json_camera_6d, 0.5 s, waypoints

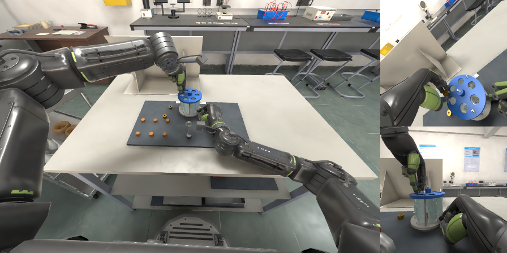R 41 -66 599, -52 -9 85, 35 -93 11, 0, tips 21 44 81, 17 51 125, 6 43 74, -10 41 66, -22 39 60. L -38 -162 568, 1 61 79, -14 79 -60, 10, tips 16 -34 124, 23 -59 125, 6 -59 125, -9 -40 63, -21 -39 57. Base. Head 2 48. Camera 1275, 0 -67 -74
{"right": {"position": [0.041, -0.066, 0.599], "rotation": [-0.780, -0.357, -0.513, 0.351, -0.930, 0.114], "gripper": 0.000, "thumb": [0.021, 0.044, 0.081], "index": [0.017, 0.051, 0.125], "middle": [0.006, 0.043, 0.074], "ring": [-0.010, 0.041, 0.066], "little": [-0.022, 0.039, 0.060]}, "left": {"position": [-0.038, -0.162, 0.568], "rotation": [0.990, 0.104, -0.094, -0.140, 0.786, -0.602], "gripper": 0.010, "thumb": [0.016, -0.034, 0.124], "index": [0.023, -0.059, 0.125], "middle": [0.006, -0.059, 0.125], "ring": [-0.009, -0.040, 0.063], "little": [-0.021, -0.039, 0.057]}, "base": [0.000, 0.000, 0.000], "head": [0.041, 0.838]}

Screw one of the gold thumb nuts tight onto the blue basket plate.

{"right": {"position": [0.041, -0.064, 0.604], "rotation": [-0.787, -0.362, -0.499, 0.344, -0.930, 0.132], "gripper": 0.000, "thumb": [0.021, 0.045, 0.080], "index": [0.016, 0.053, 0.125], "middle": [0.006, 0.043, 0.074], "ring": [-0.010, 0.040, 0.066], "little": [-0.022, 0.039, 0.061]}, "left": {"position": [-0.039, -0.161, 0.569], "rotation": [0.609, 0.589, -0.531, -0.790, 0.506, -0.345], "gripper": 0.000, "thumb": [0.015, -0.048, 0.120], "index": [0.023, -0.051, 0.122], "middle": [0.006, -0.052, 0.122], "ring": [-0.010, -0.040, 0.058], "little": [-0.021, -0.039, 0.054]}, "base": [0.000, 0.000, 0.000], "head": [0.040, 0.838]}
